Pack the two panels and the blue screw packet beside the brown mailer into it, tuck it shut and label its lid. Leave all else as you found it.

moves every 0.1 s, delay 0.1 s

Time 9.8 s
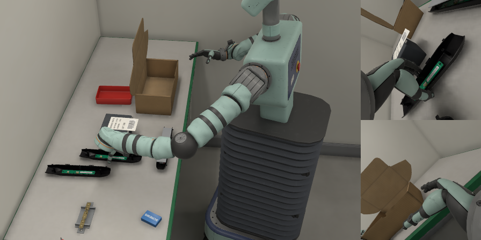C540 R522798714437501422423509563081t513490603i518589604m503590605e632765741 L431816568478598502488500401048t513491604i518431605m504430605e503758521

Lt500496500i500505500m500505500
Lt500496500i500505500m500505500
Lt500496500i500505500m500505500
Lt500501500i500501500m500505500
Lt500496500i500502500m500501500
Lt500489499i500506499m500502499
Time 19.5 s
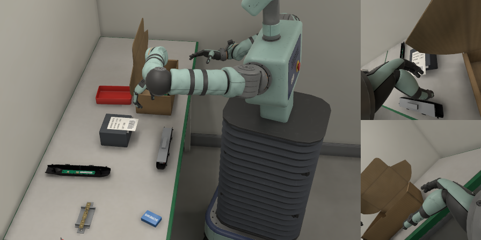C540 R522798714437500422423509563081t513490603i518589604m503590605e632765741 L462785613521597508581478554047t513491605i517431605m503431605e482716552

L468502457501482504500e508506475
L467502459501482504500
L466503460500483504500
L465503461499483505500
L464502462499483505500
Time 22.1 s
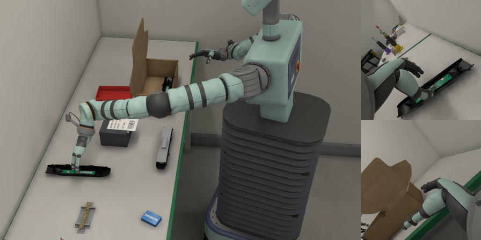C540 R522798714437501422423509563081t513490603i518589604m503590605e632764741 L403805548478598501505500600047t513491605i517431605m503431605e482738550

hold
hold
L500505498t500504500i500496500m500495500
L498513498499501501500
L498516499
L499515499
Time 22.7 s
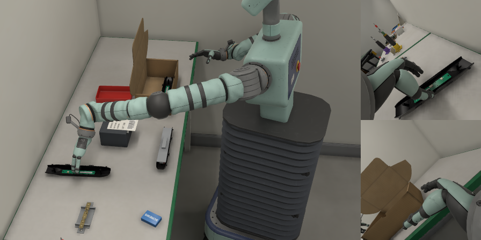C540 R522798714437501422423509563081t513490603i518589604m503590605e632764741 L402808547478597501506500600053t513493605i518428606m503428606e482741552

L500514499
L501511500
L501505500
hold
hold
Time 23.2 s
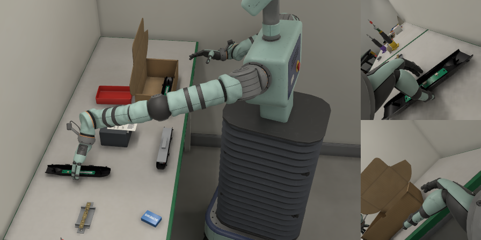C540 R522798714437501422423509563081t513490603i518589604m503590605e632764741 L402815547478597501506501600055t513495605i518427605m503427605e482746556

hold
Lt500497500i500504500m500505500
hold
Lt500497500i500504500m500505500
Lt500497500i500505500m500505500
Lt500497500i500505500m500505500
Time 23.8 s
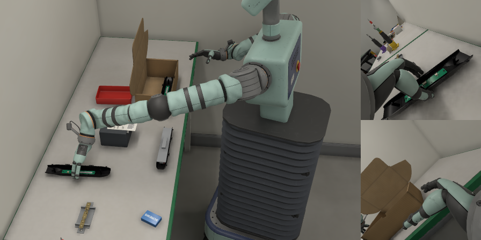C540 R522798714437501422423509563081t513490603i518589604m503590605e632764741 L401815547477597501506501600048t513492605i517431606m503432606e482746556

Lt500497500i500505500m500505500
Lt500496500i500505500m500506500
Lt500496500i500505500m500505500
Lt500501500i500506500m500501500
Lt500494499i500503499m500502499
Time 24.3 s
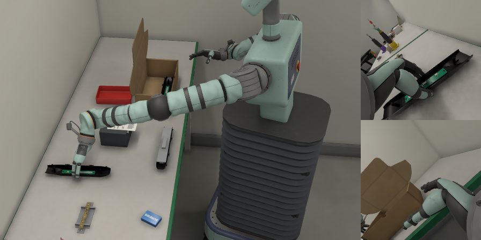C540 R522798714437501422423509563081t513490603i518589604m503590605e632764741 L401815547477597501506501600039t513490605i517438606m503438606e482746556

Lt501487498i500506498m500503498
Lt501481497i500508498m500505498
Li500509498
Lt501483497i500511498m500507499
hold
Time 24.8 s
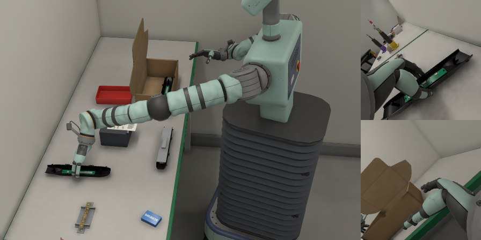C540 R522798714437501422423509563081t513490603i518589604m503590605e632764741 L401815547477597501506501600037t513488604i518439605m503438605e482746556

hold
L502488500
L502476500501501500500
L506469504502505498500
L512466509503509495500e503469476
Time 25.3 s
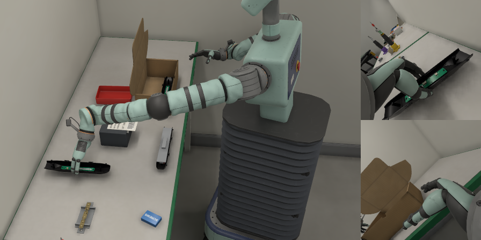C540 R522798714437501422423509563081t513490603i518589604m503590605e632764741 L402809548478597502508500600036t513488604i518439605m503439606e482743553

L520463515504512494500
L526462520505513493500
L529462522505513492500
L530463523505513493500
L532465524506514493500
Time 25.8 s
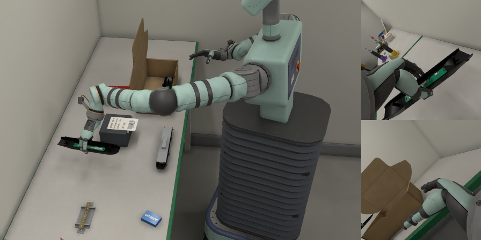C540 R522798714437500422423509563081t513490603i518589604m503590605e632765741 L414790558491599513529490595036t513488604i518439605m503439606e486725538

L532466523507514494500
L532466523507514494500
L533467524507514495500
L534468524507514496500
L534469525507515496500
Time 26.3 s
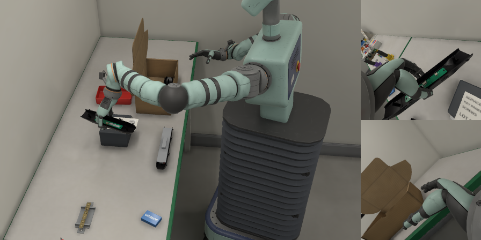C540 R522798714437500422423509563081t513490603i518589604m503590605e632765741 L432772571504597525552476582036t513488604i518439605m503439606e494715527

L534470526507516497500
L534472527507516499500
L534474530508516500500
L534477532507517500500
L533481535506517501500
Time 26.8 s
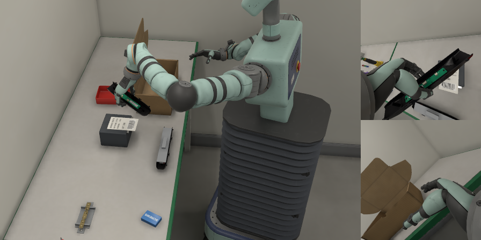C540 R522798714437501422423509563081t513490603i518589604m503590605e632765741 L451757587515593534573466560036t513488604i518439605m503439606e501708522

L531484538506517503500
L528490542505516505500
L525496545504516506500
L521501548502515506500
L518507548500514507500
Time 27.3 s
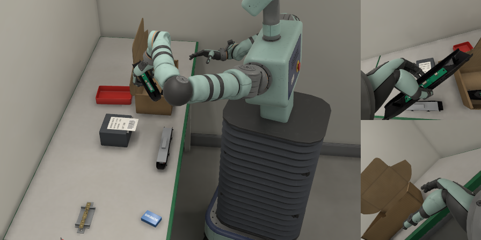C540 R522798714437501422423509563081t513490603i518589604m503590605e632765741 L467752609517592536590470532036t513488604i518439605m503439606e497707526

L514512548500512507500
L510515548499511507500
L507518548498510507500
L505520547498509507500
L502522546498508506500
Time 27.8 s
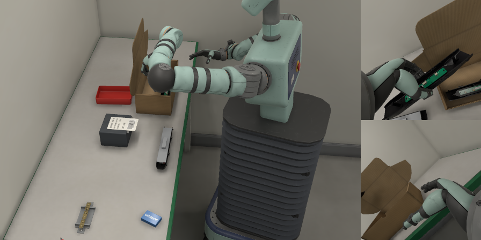C540 R522798714437501422423509563081t513490603i518589604m503590605e632765741 L472761636512595529598483512036t513488604i518439605m503439606e485710549

L501523545498508506500
L500524544498508506500
L499525544499508506500
L498525542499507505500
L498523538499507504500
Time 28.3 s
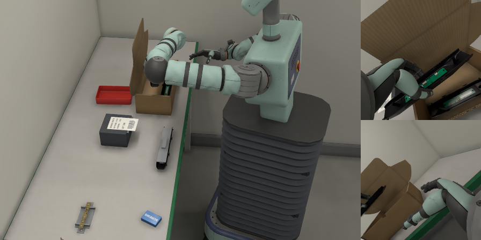C540 R522798715437500422423509563081t513490603i518589604m503590605e632765741 L472775661506597524600494497036t513488604i518439605m503439606e480720575

L498518530500506504500
L499513521501504503500
L500506510
L500501502
hold
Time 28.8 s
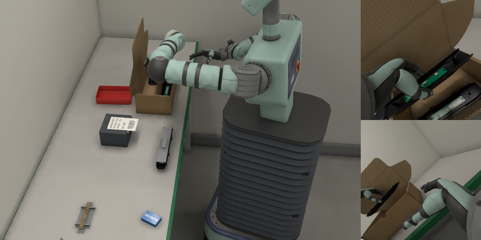C540 R522798715437500422423509563081t513490603i518589604m503590605e632765741 L471782674504597522599498490036t513488604i518439605m503439606e481728588

hold
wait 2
L500498498
L500498497m501507497
hold
hold
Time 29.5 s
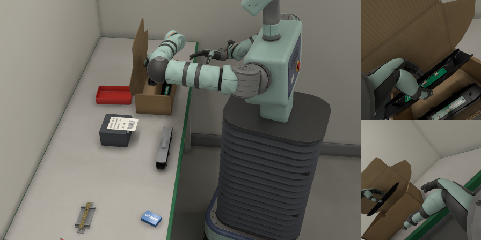C540 R522798715437500422423509563081t513490603i518589604m503590605e632765741 L471783674504597523599498490036t513488604i518439605m504439605e481729588

hold
L498510500
L496522500
L496530500500500499500e502518504
L496535500e502520504
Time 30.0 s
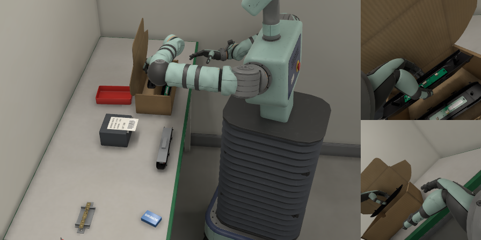C540 R522798715437500422423509563081t513490603i518589604m503590605e632765741 L470789674504597523599498490036t513488604i518439605m504439605e481732588

L496537499500500499500
L497536499
L498529499500500499500
L499523498
L499517498
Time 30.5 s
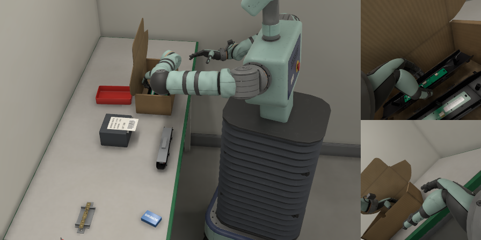C540 R522798715437501422423509563081t513490603i518589604m503590605e632765741 L468809674507597522599495490036t513488604i518439605m504439605e483744590

L500513499
L501507499
hold
Lt502482497i499511497m500507498
hold
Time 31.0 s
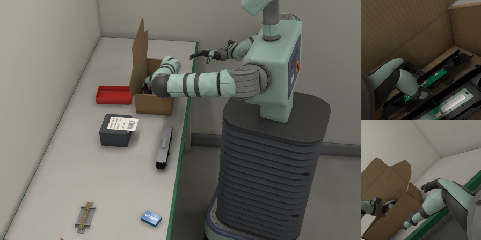C540 R522798715437500422423509563081t513490603i518589604m503590605e632765741 L468814674507597522599496490036t513488604i518439605m504439605e484748590

Rt500502501i500498501m500497500 Lt502487498i499508498m500505499
Rt500508501i500492501m500492500 Lt500495500i500503500m500502500
Rt500511501i500489501m500488500 L500497499t499500500i501499500m500499500
Rt500513500i500488500m500488500 Lt499501500i501499500m500499500
Rt500504500i500498500m500499500 Lt499501500i500498500m500498500
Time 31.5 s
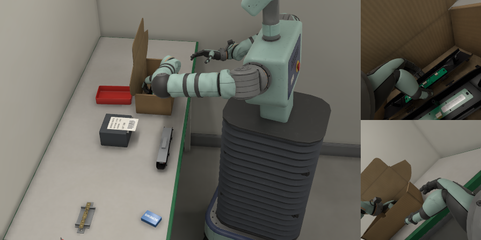C540 R522798715437500422423509563068t513499605i518579606m503580605e632765741 L467814674506597522599496490039t513490605i518438605m504438605e484748590

Rt500511500i500494500m500496500 Lt500502500i500498500m500497500
Rt500503500i500498500 Lt500504500i500496500m500495500
Rt500503500i500497500m500495500
Rt500505500i500497500m500498500 Lt500501500m500496499
Rt501519498i500489500m500495500
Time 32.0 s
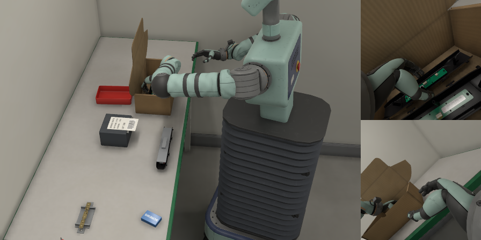C540 R522798715437500422423509563054t513507605i518573606m503574605e632765741 L467814674506597522599496490047t513493605i518434605m504433605e484748590

Rt500502500i500499500m500499500 L501497499t500499500
Rt500494500m500499500 L501491499
L501483498m501499500
L504475498500500501500t500499500m500500501
R499497498502500500500 L507468498e496479499
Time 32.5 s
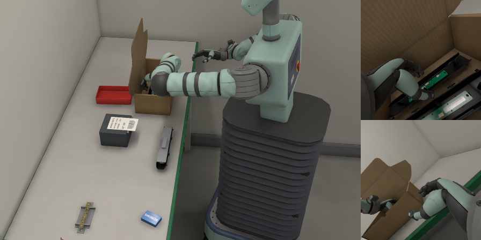C540 R522798715437500422423509563050t513509605i518571606m504572605e632765741 L468809674506597522599496490047t513492605i518433605m504432604e483746590

R494492497508499500500 L509459498501500501500t500499500i500498500m499500501e496473498
R488486495516497500500 L509453496500500501500t500499500
R481480493524496499500 L507457485498498498500t500499500
R477476492530495497500 L505467471497495494500i499499500
R476474491533494496500 L502480458497493492500
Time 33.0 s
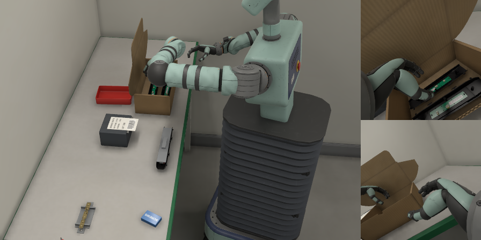C540 R515792713441524423420493559051t513508605i518572606m504572605e629764743 L472788670506597521600495492047t513491605i518432605m504431606e481732587

R476474490534494496500 L500491449496492491500
R477475490534492497500 L499496445496492491500
R479477491533490497500 L499498445495492491500
R482478493532488497500 L500500446495492491500
R484479494531485497500 L500501445494491492500
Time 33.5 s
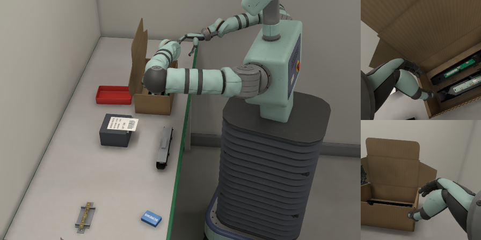C540 R502781709455571446411468532051t513508605i518572606m504572605e614754751 L472784642519597517598480508047t513491605i517431605m503431606e479724565

R485481494530483497500 L499502445494491492500
R486481495529481499500 L499503445494491492500
R488482496527479500500 L499504445493491493500
R490484496525477501500 L499504445492491494500
R491485498524476502500 L500505445492491495500
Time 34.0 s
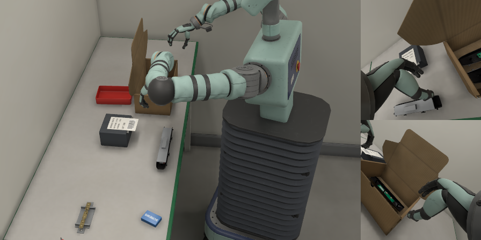C540 R495773708470593479408466480051t513508605i518572606m504572605e596732755 L471786613529595510591469526047t513491605i517431605m503431606e485719543

R491487499524475503500 L500505445492491495500
R492488499522473504500 L500505446492490496500
R493489500521472505500 L500506446492490497500
R494489502520472506500 L499505446492490497500
R495490504519472507500 L500505446491491498500
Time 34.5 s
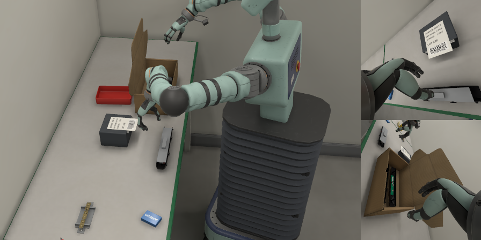C540 R490767709467594504434480427051t513508605i518572606m504572605e586727753 L471789583535594503582468547047t513491605i517431605m503431606e495716526

R495490504518472507500 L500505447491491499500
R495491505518471508500 L500505447491491500500
R494491507517471508500 L500504447492491501500
R494492508516471508500 L501504447492491501500
R494491509516470509500 L500503447492492501500
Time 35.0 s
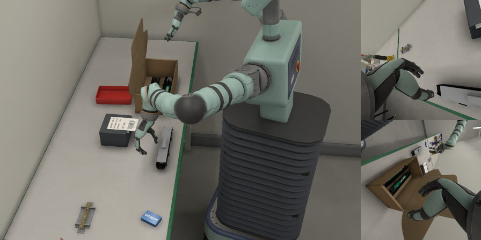C540 R486763712449585512484504401051t513508605i518572606m504572605e579730752 L470792553536593495572476565047t513491605i517431605m503431606e507714513

R493491510515470509500 L500503448492492502500
R492491511514470509500 L501503448493493502500
R491490512513470509500 L501503447493493502500
R490490513512471509500 L501502447493493502500
R490490513511472509500 L500502448493494503500
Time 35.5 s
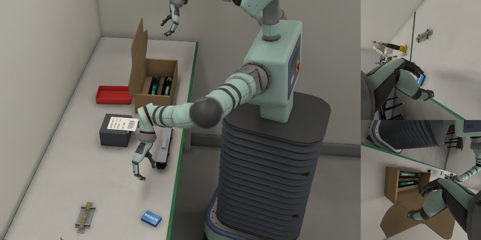C540 R481758718432573498537531413051t513508605i518572606m504572605e570732749 L470795524534593488562487577047t513491605i517431605m503431606e519712506

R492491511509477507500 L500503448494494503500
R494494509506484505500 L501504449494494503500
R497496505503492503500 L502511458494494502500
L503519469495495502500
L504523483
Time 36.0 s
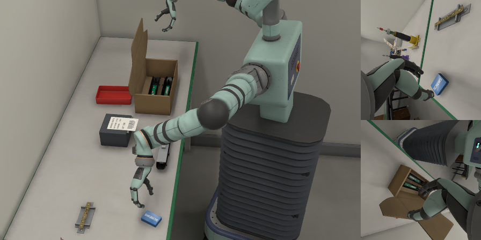C540 R477755722428568483558545432051t513508605i518572606m504572605e563731745 L470800497533593482553498585047t513491605i517431605m503431606e524711504

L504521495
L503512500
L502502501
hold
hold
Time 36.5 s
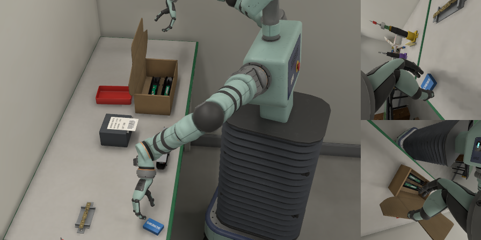C540 R476755722428568484558545432051t513508605i518572606m504572605e563731745 L471807494532593481552500585047t513491605i517431605m503431606e521714504

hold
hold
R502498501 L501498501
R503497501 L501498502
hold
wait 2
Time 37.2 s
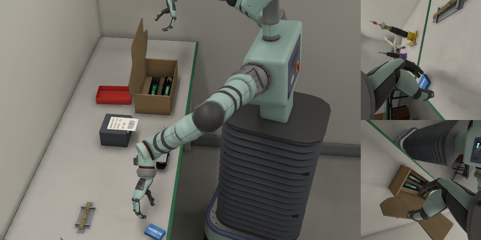C540 R477754722428568484558545432051t513508605i518572606m504572605e563731745 L471807494532593481552500585047t513491605i517431605m503431606e521714504

L504498492t500505500i500494500m500494500
L507498483499499500500t500511500i500488500m500488500
L510498476t500512500i500487500m500487500
L511498472
L510498476
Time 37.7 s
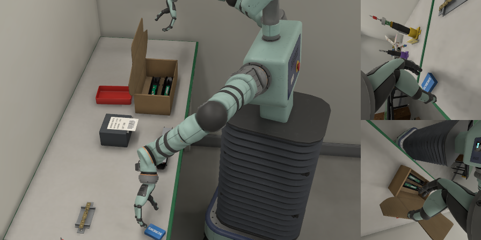C540 R477754722428568484558545432051t513508605i518572606m504572605e563731745 L474807486532593481551500586070t513502605i517419605m503419606e523713503

L508498482
L504498491t500501500
L502498498
hold
hold
L503508500t500498500i500503500m500502500
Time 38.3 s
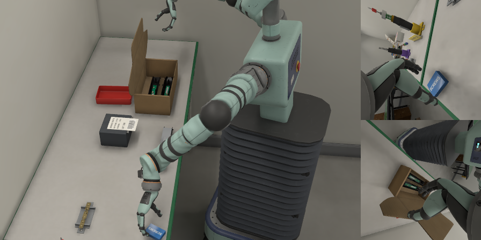C540 R477754722428568484558545432051t513508605i518572606m504572605e563731745 L476807480532593480551500586075t513505605i517417605m503417606e525711503

L504518499t500496500i500505500m500504500
L503521499t500496500i500505500
L503518499t500496500i500505500m500504500
L503509500t500496500i500505500m500504500
L502501500t500496500i500505500m500504500
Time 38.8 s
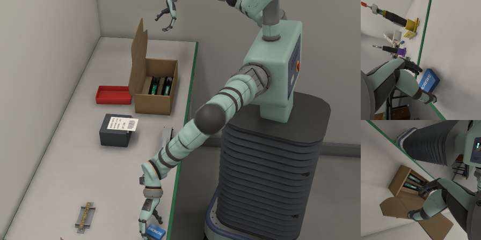C540 R477754722428568484558545432051t513508605i518572606m504572605e563731745 L477816479532593480551500586066t513500605i517423605m503421606e521716504

Lt500497500i500505500m500505500
Lt500497500i500505500m500505500
Lt500497500i500505500m500505500
Lt500497500i500505500m500505500
Lt500496500i500505500m500505500
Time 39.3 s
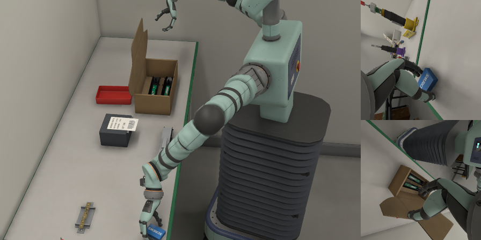C540 R477754722428568484558545432051t513508605i518572606m504572605e563731745 L477817479532593480551500586053t513495605i517431605m504429606e521716504

Li500505500m500506500
Lt500496500i500505500m500506500
Lt500496500i500505500m500506500
Lt500496500i500505500m500506500
Lt500495500i500505500m500506500
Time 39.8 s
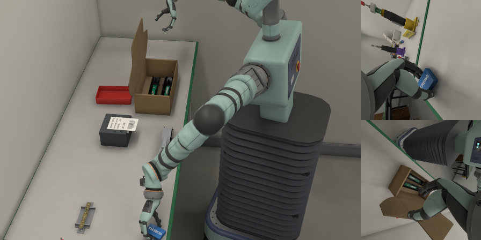C540 R477754722428568484558545432051t513508605i518572606m504572605e563731745 L477817479532593480551500586040t513490605i517438605m504437606e521716504

Lt499500500i501500500m500504500
Lt500495499i500502499m500501499
Lt500490499i500505499m500502499
Lt501487498i500507498m500503498
L501497500
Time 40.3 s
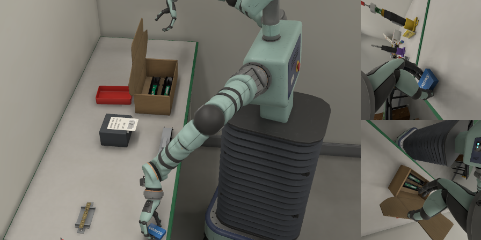C540 R477754722428568484558545432051t513508605i518572606m504572605e563731745 L477817479532593480551500586037t513489605i518440605m504440606e521716504

L501488501t501488498i500509498m500506498
L501479501500501500500
L500480502501505500500
L499485505501510500500
L495488511500514500500
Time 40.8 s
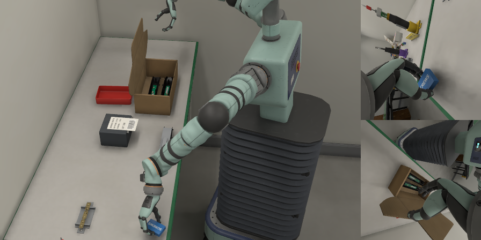C540 R477754722428568484558545432051t513508605i518572606m504572605e563731745 L477811479532593480554500584035t513489604i518442605m503441605e525712503

L491488517500517500500
L489488521500517500500
L487488525500517500500
L485487529500517500500
L484487531501518500500
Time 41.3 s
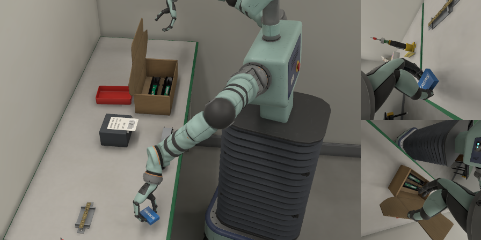C540 R477754722428568484558545432051t513508605i518572606m504572605e563731745 L471805489524593471577500564035t513489604i518442605m503441605e528709502

L482486533501518500500
L482485535500517500500
L482486536500517500500
L481485537501517500500
L480485538501518500500
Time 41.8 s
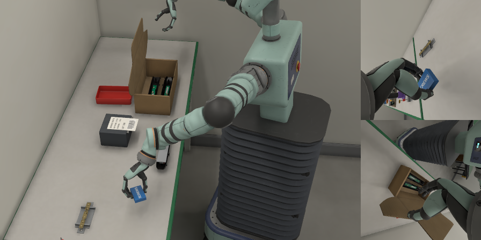C540 R477754722428568484558545432051t513508605i518572606m504572605e563731745 L460798507514593465594499534035t513489604i518442605m503441605e527708503

L480485538500518500500
L481486539500517500500
L480486539501517500500
L479486538501518500500
L479486539501518500500
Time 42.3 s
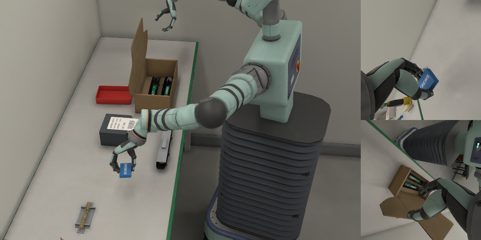C540 R477754722428568484558545432051t513508605i518572606m504572605e563731745 L449790528502593462600498501035t513489604i518442605m503441605e522711505

L480487539501517500500e481504510
L479487539501517500500e480501512
L479487539501517501500e479504513
L480489536501516501500e480505513
L484492528501512500500
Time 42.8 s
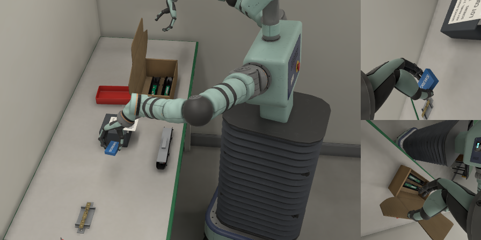C540 R477754722428568484558545432051t513508605i518572606m504572605e563731745 L436784550490593465595498468035t513489604i518442605m503441605e512713510

L490494520501509500500
L496495511
L500497503
hold
hold
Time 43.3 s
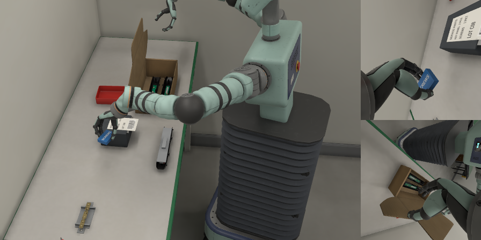C540 R477754722428568484558545432051t513508605i518572606m504572605e563731746 L430782560486593468590498455035t513489604i518442605m503441605e507714514

hold
hold
hold
L501499499
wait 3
Re496505498
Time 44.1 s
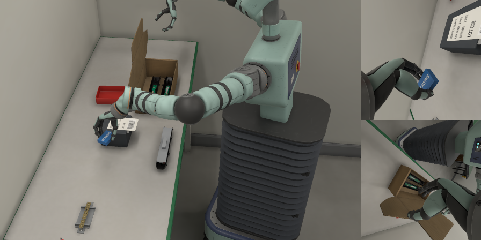C540 R477754722428568484558545432051t513508605i518572606m504572605e563731746 L430782560485594468590499456035t513489604i518442605m503441605e507714514

Re492517495
R501499500e489525492
Re487527489
Re486527487
Re485525485
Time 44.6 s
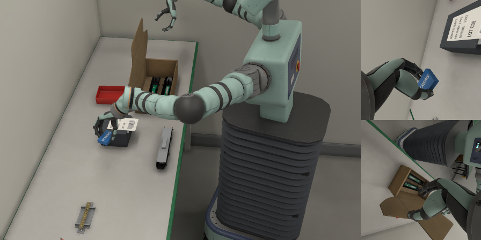C540 R477754722428568483558545432051t513508605i518572606m504572605e560740743 L430782560485594468590499456035t513489604i518442605m503441605e507714514

Re485522484
Re488515487
hold
Lt502487499i499507499m500504500
hold
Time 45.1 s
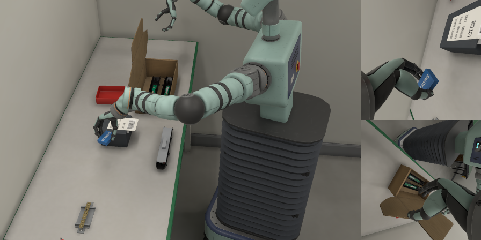C540 R477754722428568483558545432051t513508605i518572606m504572605e554750737 L430782559485594468590499456035t513489604i518442605m503441605e507714514

hold
B500499501
B499493506
Lt499488499i500509498m501505498 B497480515
B494466526
